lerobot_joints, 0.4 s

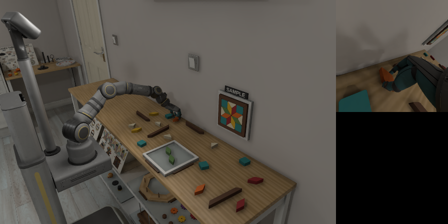R joints -25 55 -30 63 -15 46 87, 672 -3 26, 20 6 -98, 44 -90 4, 14, tips 13 20 105, 13 56 106, 6 37 57. Torso joints 440. Base. Camera -150 -1150 764, 49 75 -44, 82 -57 -5
{"j1.pos": -24.7, "j2.pos": 54.8, "j3.pos": -30.1, "j4.pos": 62.7, "j5.pos": -14.7, "j6.pos": 45.5, "j7.pos": 87.2, "grip.pos": 17, "thumb_x.pos": 13.0, "thumb_y.pos": 20.2, "thumb_z.pos": 104.8, "index_x.pos": 12.7, "index_y.pos": 56.0, "index_z.pos": 105.8, "middle_x.pos": 5.7, "middle_y.pos": 36.6, "middle_z.pos": 57.0, "t1.pos": 439.9, "forward.pos": 0.0, "left.pos": 0.0, "turn_left.pos": 0.0}

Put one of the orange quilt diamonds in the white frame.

{"j1.pos": -25.2, "j2.pos": 48.4, "j3.pos": -32.3, "j4.pos": 68.3, "j5.pos": -15.6, "j6.pos": 49.2, "j7.pos": 89.3, "grip.pos": 0, "thumb_x.pos": 13.5, "thumb_y.pos": 27.3, "thumb_z.pos": 103.6, "index_x.pos": 13.6, "index_y.pos": 48.9, "index_z.pos": 104.3, "middle_x.pos": 5.7, "middle_y.pos": 36.6, "middle_z.pos": 55.1, "t1.pos": 439.7, "forward.pos": 0.0, "left.pos": 0.1, "turn_left.pos": 0.0}
